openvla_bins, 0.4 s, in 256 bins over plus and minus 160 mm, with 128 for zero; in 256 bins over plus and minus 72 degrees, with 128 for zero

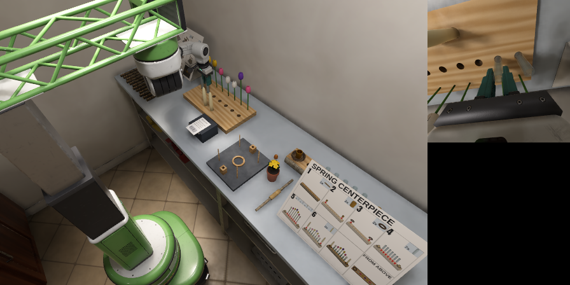R -40 -369 1569, 14 60 79, -61 -57 55, 20. Base. Camera 1057, -8 -65 -76

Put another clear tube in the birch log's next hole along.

129 110 99 128 128 128 38 128 128 128
